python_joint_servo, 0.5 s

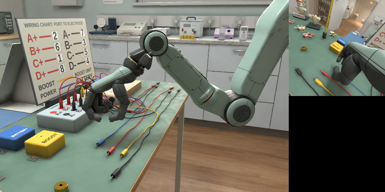R joints -29 15 119 2 -94 21, 549 304 798, -5 26 -96, 97 23 1, 8, tips 22 37 129, 24 76 131, 8 53 89, -13 49 79. Torso joints 463. Base. Camera 235 881 1084, 31 -90 -30, -94 -33 1
arm.servo_j([-0.499, 0.269, 2.079, 0.041, -1.645, 0.371])
arm.gripper.move(0.008)
arm.move_thumb(0.022, 0.037, 0.129)
arm.move_index(0.024, 0.076, 0.131)
arm.move_middle(0.008, 0.053, 0.089)
arm.move_ring(-0.013, 0.049, 0.079)
torso.move(0.463)
base.move(0.000, 0.000, 0.000)

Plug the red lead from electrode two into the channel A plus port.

arm.servo_j([-0.495, 0.151, 2.026, 0.134, -1.477, 0.475])
arm.move_thumb(0.022, 0.037, 0.128)
arm.move_middle(0.008, 0.053, 0.090)
arm.move_ring(-0.013, 0.048, 0.079)
